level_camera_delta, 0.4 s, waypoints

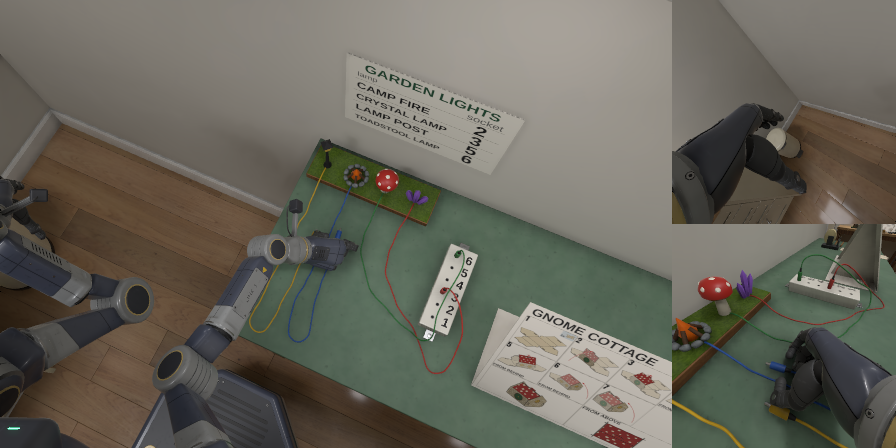R -1 1279 408, 16 85 49, 95 0 -31, 20, tips 17 23 106, 17 71 108, 7 44 74, -10 40 66, -22 39 59. L -619 1023 386, 2 100 6, 54 4 -84, 96, tips 15 12 123, 21 -106 124, 4 -106 125, -13 -107 122, -28 -104 102. Base. Camera 1287, 0 94 33, 100 0 0

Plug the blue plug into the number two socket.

R500516504495500501500t500500500i500500500m500500499r500500499l500500500 L500499499500500500500 B500500500
